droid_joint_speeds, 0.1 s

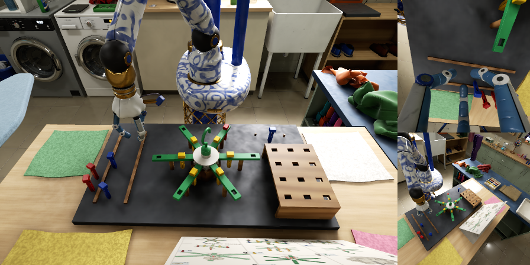R joints 46 27 21 106 -13 49 2, 452 -222 122, 1 -1 -100, 94 -34 2, 32, tips 0 -24 147, 21 12 146, -21 12 147. Torso joints 532. Base. Camera 967 -8 614, -73 -2 -69, -2 100 -1

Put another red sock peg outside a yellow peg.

[0.02, 0.62, -0.01, -1.01, -0.11, 0.45, -0.53, 0.78, 0.000, 0.000, 0.000, 0.000, 0.000, 0.000, 0.000, 0.000, 0.000, 0.000, 0.000, 0.000, 0.00]
